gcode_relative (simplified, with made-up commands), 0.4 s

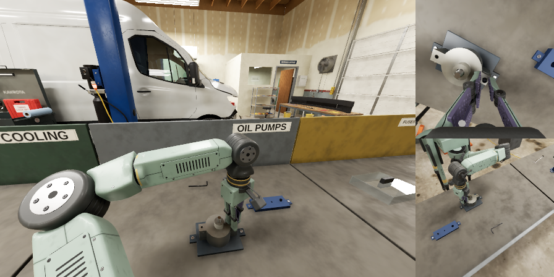R 549 -156 71, 0 0 -100, 42 -91 0, 15. Base. Camera 248 -16 465, 92 -16 -35, -17 -98 0

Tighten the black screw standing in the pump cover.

G91 G1 X2.2 Y-1.3 Z0.6 A0.2 B-0.1 C51.2 S14.9
